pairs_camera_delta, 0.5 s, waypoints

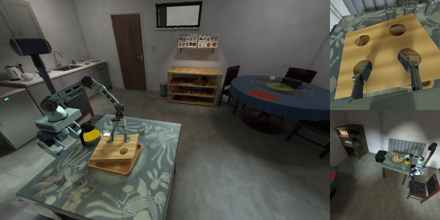R -372 256 997, 4 98 -22, -100 3 -4, 87. Base. Camera 1579, -1 -85 -52

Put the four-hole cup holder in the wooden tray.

position x=+9 y=+31 z=-13 rotation rx=-0.2 ry=+14.5 rz=+8.8 grip=-17
